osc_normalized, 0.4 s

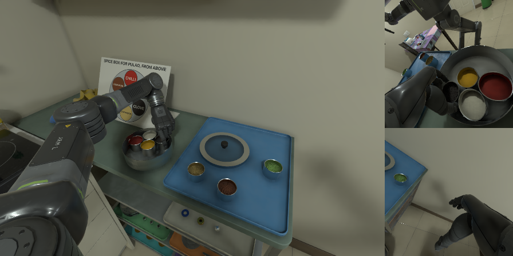R 405 -206 233, 0 0 -100, 100 0 0, 96, tips 15 -12 123, 21 106 124, 4 106 125, -13 107 122, -28 104 102. L 453 461 43, 1 0 -100, 51 86 0, 36, tips 15 -11 125, 15 -80 126, 6 -45 63, -10 -43 56, -22 -42 50. Base. Camera 85 51 499, 65 46 -60, 56 -83 -2

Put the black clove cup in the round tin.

[0.000, 0.000, 0.000, 0.000, 0.000, 0.000, -1.00, 0.000, 0.000, 0.000, 0.000, 0.000, 0.000, 0.000, 0.000, 0.000, 0.000, 0.000, 0.000, 0.000, 0.000, 0.000, -0.022, -0.064, 0.220, -0.001, 0.003, 0.108, 0.02, -0.001, 0.055, 0.000, -0.001, -0.062, 0.000, 0.000, 0.004, 0.025, 0.001, 0.008, 0.013, -0.003, 0.003, 0.011, 0.000, 0.000, 0.000]
